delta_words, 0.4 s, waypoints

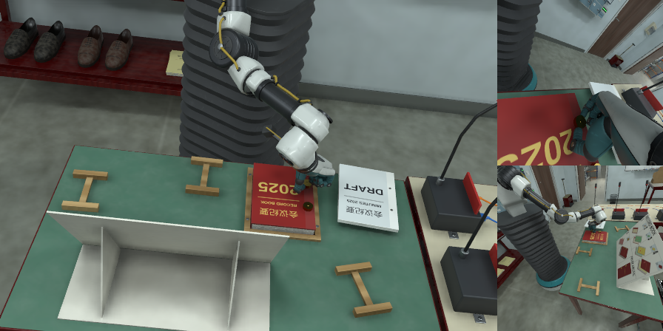R 256 968 1030, 0 100 0, 73 0 68, 11, tips 18 29 107, 17 66 108, 6 43 74, -10 40 66, -22 39 60. Base. Camera 991, 7 66 75, 99 -11 0

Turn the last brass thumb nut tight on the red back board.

R left 2 near 1 cw 28 close 11t500503498i501494498m500500495r500500495l501500497 B500500500
